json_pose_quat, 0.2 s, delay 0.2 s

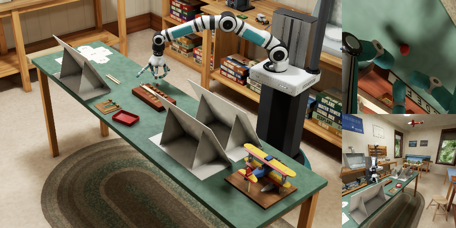R 554 -514 59, 8 -2 -100, 21 98 0, 29, tips 0 -23 132, 113 -36 129, 13 18 132, -13 18 132, -113 -37 129. Base. Camera 2315 1342 1395, -60 -59 -53, -70 71 0
{"arm": {"position": [0.554, -0.514, 0.059], "rotation": [0.042, 0.108, 0.993, -0.006], "gripper": 0.029, "thumb": [0.000, -0.023, 0.132], "index": [0.113, -0.036, 0.129], "middle": [0.013, 0.018, 0.132], "ring": [-0.013, 0.018, 0.132], "little": [-0.113, -0.037, 0.129]}, "base": [0.000, 0.000, 0.000]}

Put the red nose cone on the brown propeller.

{"arm": {"position": [0.551, -0.508, 0.021], "rotation": [0.042, 0.107, 0.993, -0.006], "middle": [0.014, 0.018, 0.133], "ring": [-0.013, 0.019, 0.132], "little": [-0.112, -0.036, 0.130]}}
